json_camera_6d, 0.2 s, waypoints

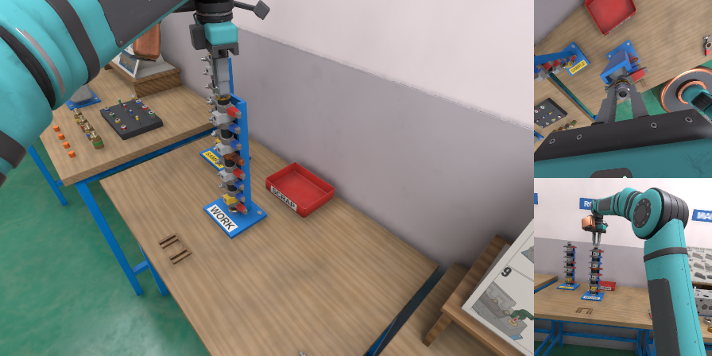R -92 -188 605, 0 76 66, 39 60 -70, 23. Base. Camera 633, 0 -76 -65
{"arm": {"position": [-0.092, -0.188, 0.605], "rotation": [0.921, -0.254, 0.295, 0.389, 0.604, -0.696], "gripper": 0.023}, "base": [0.000, 0.000, 0.000]}

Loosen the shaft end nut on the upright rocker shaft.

{"arm": {"position": [-0.091, -0.190, 0.604], "rotation": [0.627, -0.507, 0.591, 0.779, 0.411, -0.473], "gripper": 0.000}, "base": [0.000, 0.000, 0.000]}
